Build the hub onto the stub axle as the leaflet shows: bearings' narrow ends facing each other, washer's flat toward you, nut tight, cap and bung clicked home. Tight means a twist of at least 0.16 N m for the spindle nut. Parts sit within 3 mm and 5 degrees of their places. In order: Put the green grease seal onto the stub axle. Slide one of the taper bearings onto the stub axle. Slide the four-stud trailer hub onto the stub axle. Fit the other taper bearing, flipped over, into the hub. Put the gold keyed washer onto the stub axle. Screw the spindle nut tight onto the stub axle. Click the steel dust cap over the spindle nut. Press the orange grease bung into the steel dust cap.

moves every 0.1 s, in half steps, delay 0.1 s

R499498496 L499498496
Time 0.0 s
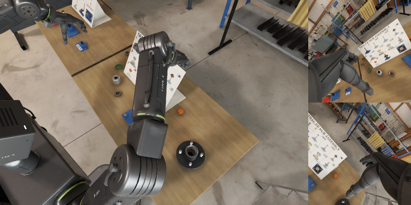C557 R509620361500600500568500573081t513490603i518589604m503590605r489590602l476588586e484593270 L411618412500600500432500427081t513510603i518411604m503410605r489410602l476412586e329598366

Lm500501500
Li498500500m500516499r500509501l500502501
Li497500500m500537488r500536496l502520506
Li496500500m501548468r502554473l505545497
Li497500500m502537463r502545457l506552474
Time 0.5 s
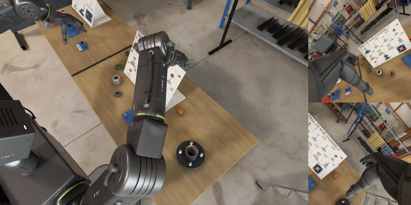C557 R509620361500600500568500573081t513490603i518589604m503590605r489590602l476588586e484593270 L411618412500600500432500427069t513510603i515411604m504446594r489445598l478433591e329598366

Li498500500m502517472r502522461l504534460
Ll502512467
Lm500501494l500501487
Lm500500496r500500498l501500498
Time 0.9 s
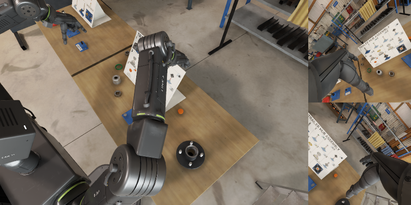C557 R509620361500600500568500573081t513490603i518589604m503590605r489590602l476588586e484593270 L411618412500600500432500427061t513511603i513411604m505463565r491467559l482468552e329598366

L500500500502500499500r500500498l500500498
L494500508505500496500
L487500523510502492500r500500498l500499498e485508499
R499500498 L477498544516504486500e473514496
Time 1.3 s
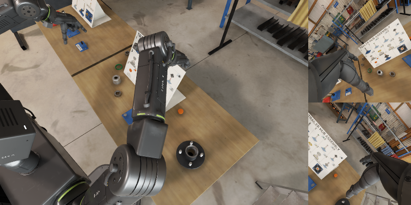C557 R509620361500600500568500573081t513490603i518589604m503590605r489590602l476588586e484593270 L410619414502600502432502427061t513511603i513411604m505463563r491467557l482468550e328598366

L463500565525504481500e460522494
L451504582532506475500r500499499e448534494
L437508595539506472500e437548496
L423514604542504467500e431560496
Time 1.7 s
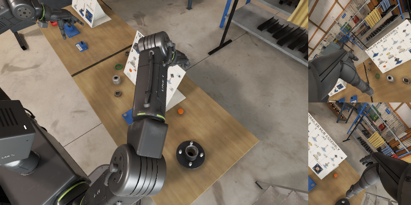C557 R509620361500600500568500573081t513490603i518589604m503590605r489590602l476588586e484593270 L404619427515597517431523431061t513511603i513411604m505463563r491466556l482467550e320603365

L406524611541498463500e426578499
L391542616530490458500e426596506
L377566619512480454500e432616516
L376600621489470447500e447632530
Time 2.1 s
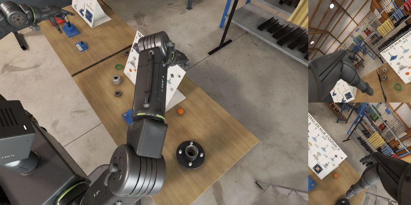C557 R509620361500600500568500573081t513490603i518589604m503590605r489590602l476588586e484593270 L387625447535587535442549435061t513511603i513411604m505463563r491466556l482467550e307619366

L394636618464466442500e468644544
L435666608443468443500e496646558
L490682592432476447500e526636573
L552678573430484456500
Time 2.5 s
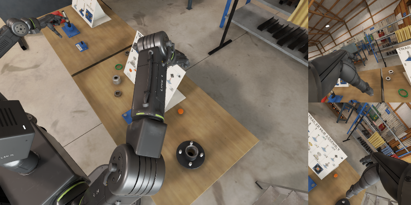C557 R509620361500600500568500573081t513490603i518589604m503590605r489590602l476588586e484593270 L374649466558579521471544415061t513511603i513411604m505463563r491466556l482467550e304642374

Re499500503 L604660554434492467500e585598590
L641632537441498480500e604570590
L662592524450502489500e617536585
L666556512462504500500e623504577
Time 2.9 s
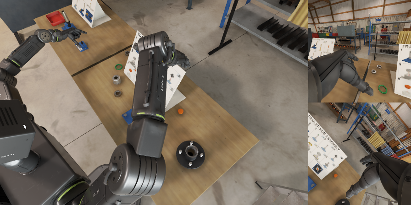C557 R509620361500600500568500573081t513490603i518589604m503590605r489590602l476588586e484593270 L394673473570571495478514403061t513511603i513411604m505463563r491466556l482467550e320656389

Re500504506 L656522505473504507500e622480563
Re500502506 L638494503483504512500e613462549
L614472502490500514500e602450536
L591460501497498516500e589446525
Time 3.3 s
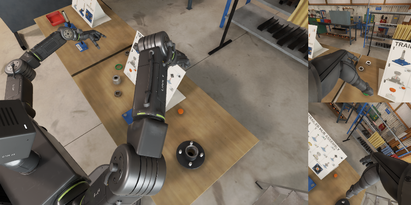C557 R509620361500600500568500573081t513490603i518589604m503590605r489590602l476588586e484593270 L416676474567572484475501403061t513511603i513411604m505463563r491466556l482467550e334654397

L570454502503496514500e573446516
L549454503504496513500e557450506
L532462502505496509500
L519474500
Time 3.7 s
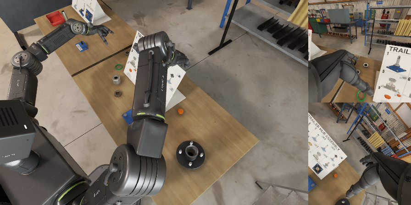C557 R509620361500600500568500573081t513490603i518589604m503590605r489590602l476588586e484593270 L428669475561578485477500403061t513511603i513411604m505463563r491466556l482467550e348643400

hold
L503494497501498502500
hold
hold
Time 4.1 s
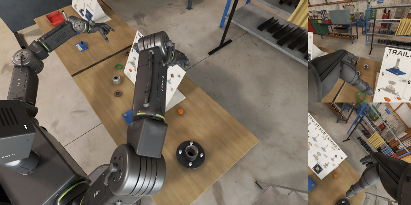C557 R509620361500600500568500573081t513490603i518589604m503590605r489590602l476588586e484593270 L429667475560579486478500402061t513511603i513411604m505463563r491466556l482467550e349642400

hold
hold
hold
L500496494
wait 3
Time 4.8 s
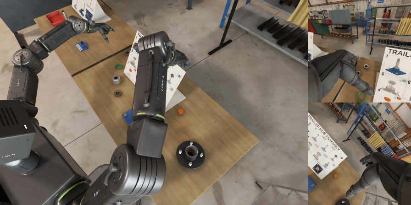C557 R509620361500600500568500573081t513490603i518589604m503590605r489590602l476588586e484593270 L429667475560579486478500402061t513511603i513411604m505463563r491466556l482467550e349642400

R508518485501494504500 L499520496t500497501i500503501
R516540472504490505500 L499546496t500492501i500508501
R525564456505484509500e563540443 L501576496t500490498i500511496
R532580445506480511500 L502596493t500490494i500506497
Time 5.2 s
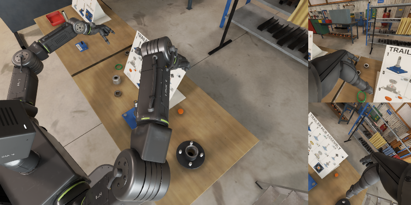C557 R511625358498600501565501576081t513490603i518589604m503590605r489590602l476588586e489595265 L428673475560579486478500402050t513503604i513420605m505463563r491466556l482467550e348644400

R538594437507474515500 L501612496t500495495i500505494
R541604432507472515500 L499624496t500497495i500503496
R540608430508470516500 L499632496t500495500i500506499m500500499e512550504
R542612429508470516500 L499632496t500499498i500500498m500500499e518550503
